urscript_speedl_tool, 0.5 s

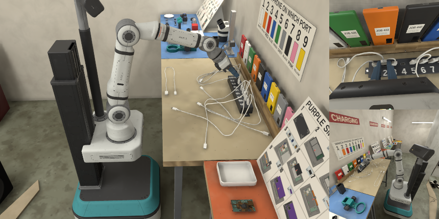R 346 699 1260, 70 72 1, 2 -1 -100, 15. Base. Camera 772, -1 59 81, 100 1 0

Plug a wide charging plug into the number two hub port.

speedl(in_tool([-0.002, 0.001, 0.005, -0.01, 0.10, 0.03]), a=5)
rq_move(255)
set_base([0.000, 0.000, 0.000])
